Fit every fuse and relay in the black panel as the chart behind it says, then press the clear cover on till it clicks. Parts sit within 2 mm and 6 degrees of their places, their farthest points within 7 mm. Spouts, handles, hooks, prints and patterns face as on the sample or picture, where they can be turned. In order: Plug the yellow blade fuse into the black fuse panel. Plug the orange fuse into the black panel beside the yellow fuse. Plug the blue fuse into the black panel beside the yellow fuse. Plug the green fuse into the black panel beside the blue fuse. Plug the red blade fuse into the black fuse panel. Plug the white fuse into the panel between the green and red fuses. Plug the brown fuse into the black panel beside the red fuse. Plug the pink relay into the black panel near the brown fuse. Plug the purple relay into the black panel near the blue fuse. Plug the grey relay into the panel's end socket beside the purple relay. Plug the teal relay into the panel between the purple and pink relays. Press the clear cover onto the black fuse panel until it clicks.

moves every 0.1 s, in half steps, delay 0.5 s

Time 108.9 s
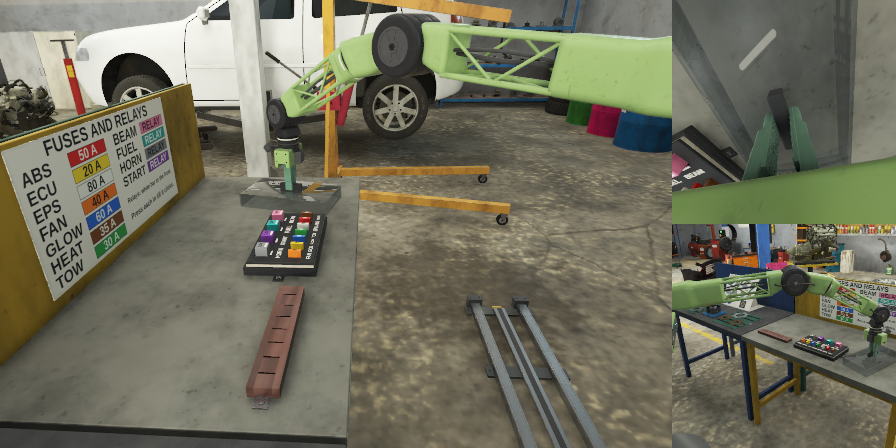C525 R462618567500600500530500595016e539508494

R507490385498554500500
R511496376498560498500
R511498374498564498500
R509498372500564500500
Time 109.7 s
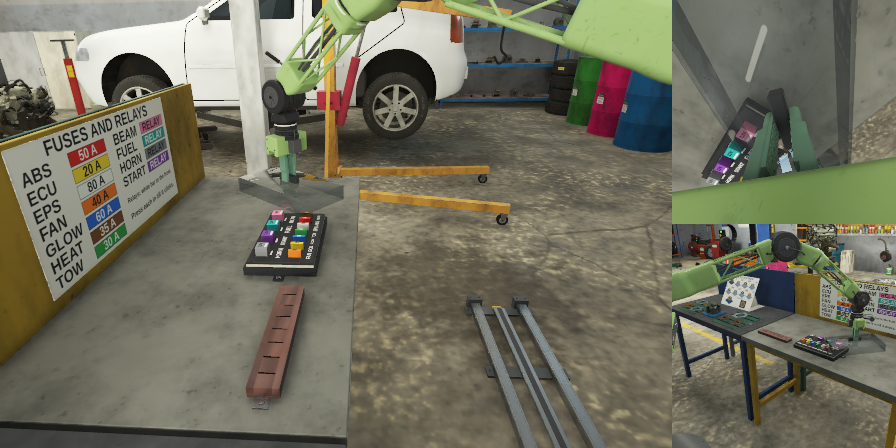C525 R465603538500600500573500568015e537473481

R507508404498548500500
R505516430498536498500
R503526460498520498500
R501530486
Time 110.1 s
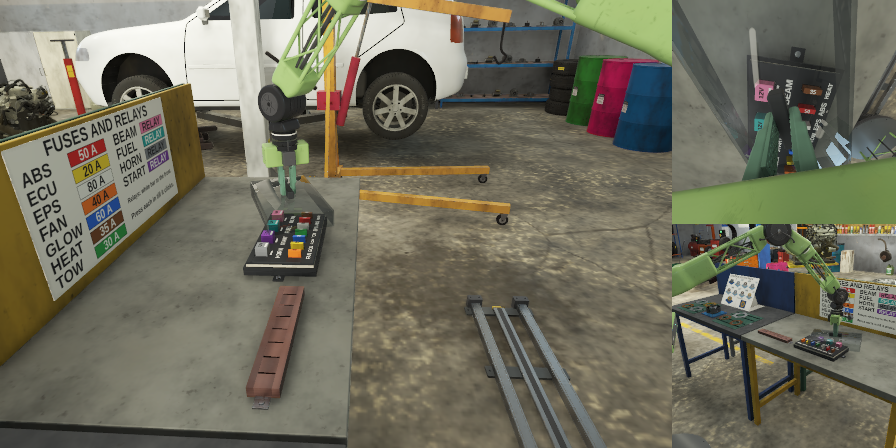C525 R467603507499600501598500521015e533455463

R500524500
R500514502
hold
hold
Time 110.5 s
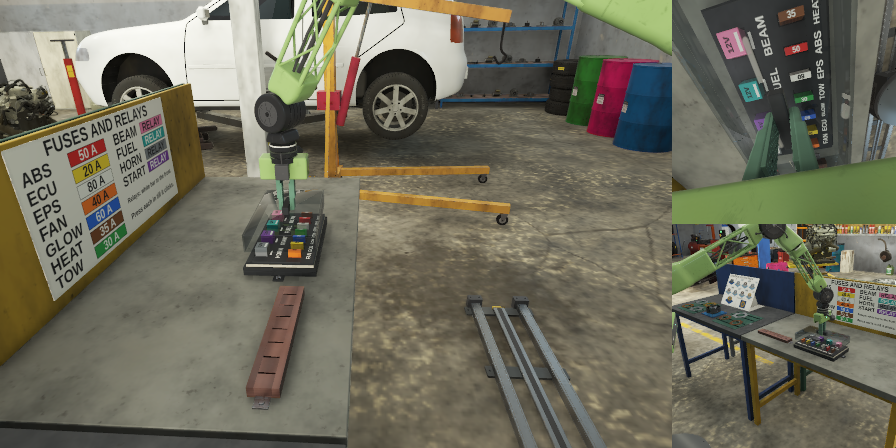C525 R468606491500600500600500493015e529452455

R498500500
R498504500
R498510500
R500516500
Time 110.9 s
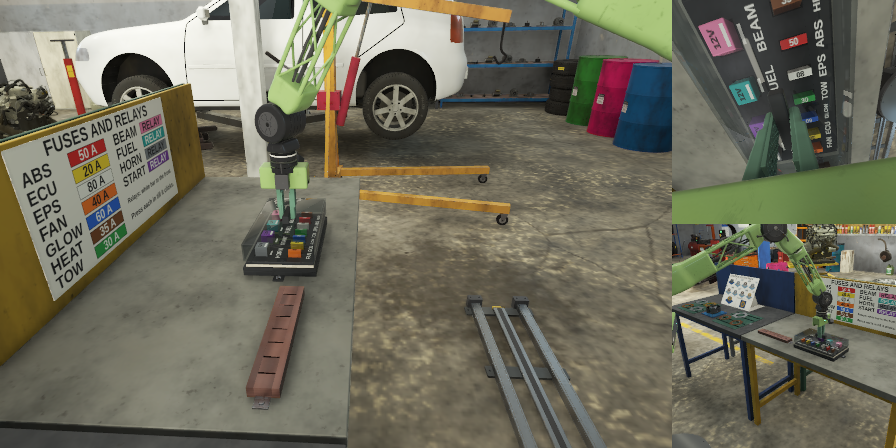C525 R468610491500600500600500493015e528454455

R500520498
R500520500
R500518500
R498522498
R498528498
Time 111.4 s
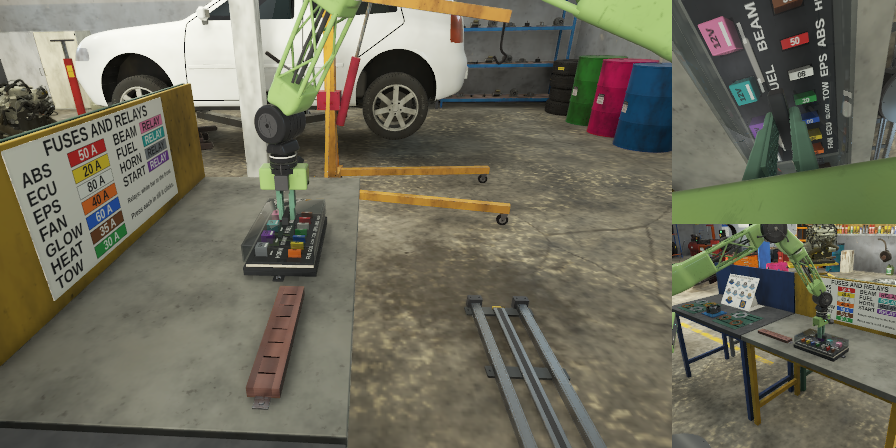C525 R468611491501600500600499493016e527456456

R498534498
R498538498
R498542500
R498546498
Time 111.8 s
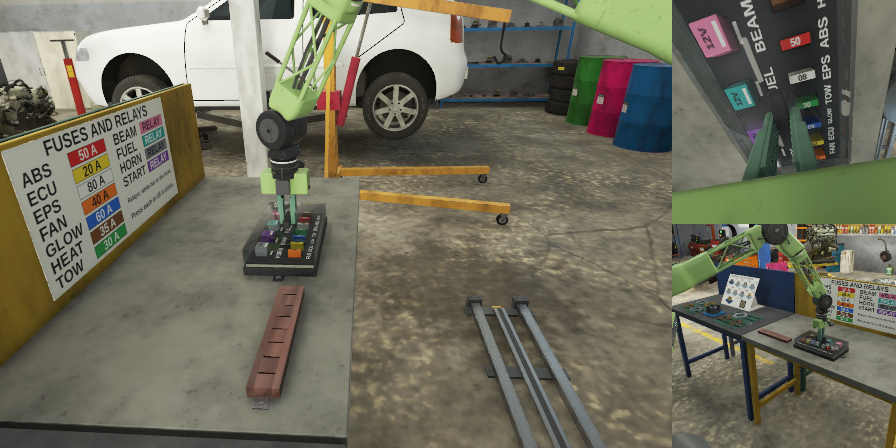C525 R468614491500600500600500493015e527458456

R498548498
R496538497
R496526497
R496518497
